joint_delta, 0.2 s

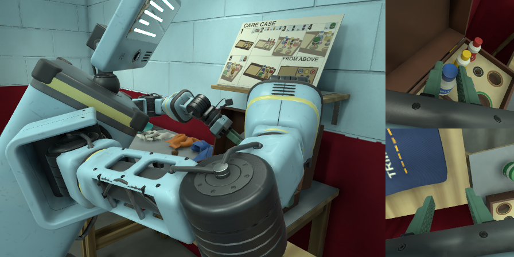R joints 135 66 -83 113 -77 105 -153, 446 -336 204, 1 1 -100, -39 92 0, 51. L joints 114 42 -78 115 -126 55 43, 598 73 177, 65 -49 -58, -60 -80 -1, 23. Torso joints 349. Base. Camera 104 -770 477, 33 91 -25, 94 -33 3

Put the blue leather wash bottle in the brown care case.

R498500499501499498500500 L492445486464451512543493 T501 B500500500
